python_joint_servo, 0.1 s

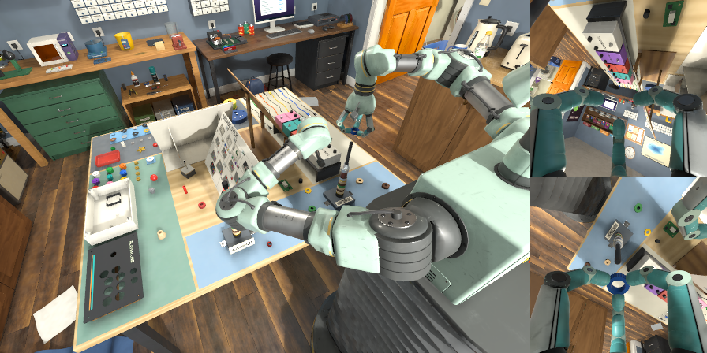R joints 102 22 -84 99 144 -121 113, 471 -63 341, 0 0 -100, 99 13 0, 26, tips 0 -22 132, 18 9 132, -18 10 132. L joints 67 38 -58 130 75 -96 41, 539 77 322, 67 -41 -61, -11 77 -63, 44, tips 0 30 132, 27 -15 132, -26 -15 132. Torso joints 416. Base. Camera -75 504 857, 66 -27 -70, -42 -91 -5
right.servo_j([1.776, 0.386, -1.473, 1.734, 2.509, -2.117, 1.967])
right.gripper.move(0.026)
right.move_thumb(0.000, -0.022, 0.132)
right.move_index(0.018, 0.009, 0.132)
right.move_middle(-0.018, 0.010, 0.132)
left.servo_j([1.164, 0.669, -1.007, 2.263, 1.308, -1.682, 0.711])
left.gripper.move(0.044)
left.move_thumb(0.000, 0.030, 0.132)
left.move_index(0.027, -0.015, 0.132)
left.move_middle(-0.026, -0.015, 0.132)
torso.move(0.416)
base.move(0.000, 0.000, 0.000)

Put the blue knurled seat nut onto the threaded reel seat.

right.servo_j([1.796, 0.356, -1.490, 1.746, 2.512, -2.084, 2.026])
right.gripper.move(0.011)
right.move_thumb(0.000, -0.018, 0.130)
right.move_index(0.013, 0.006, 0.129)
right.move_middle(-0.013, 0.006, 0.129)
left.servo_j([0.926, 0.696, -0.997, 2.364, 0.975, -1.468, 0.494])
left.move_thumb(0.000, 0.030, 0.133)
left.move_index(0.026, -0.015, 0.132)
